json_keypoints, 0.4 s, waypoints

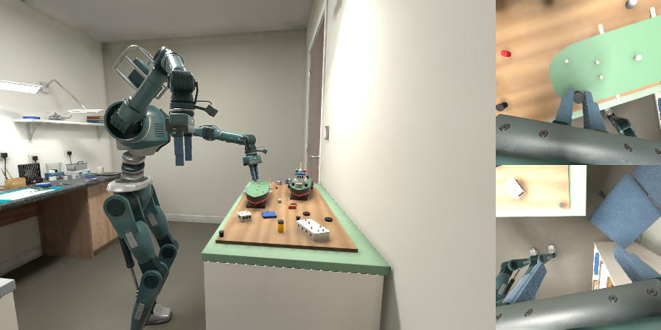R 355 -579 264, 0 0 -100, 0 -100 0, 110. L 617 -21 100, 16 -15 -98, -68 -73 0, 16. Base. Camera 488 -1226 330, 7 99 -13, 100 -7 0
{"right": {"points": [355.4, -579.3, 384.2, 355.4, -514.4, 264.1, 355.6, -644.4, 264.2]}, "left": {"points": [598.5, -3.3, 217.4, 605.2, -34.1, 100.2, 629.5, -7.8, 100.2]}, "base": [0.0, 0.0, 0.000]}

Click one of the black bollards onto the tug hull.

{"left": {"points": [596.3, -2.3, 200.4, 608.2, -27.3, 83.2, 622.0, -12.4, 83.2]}}
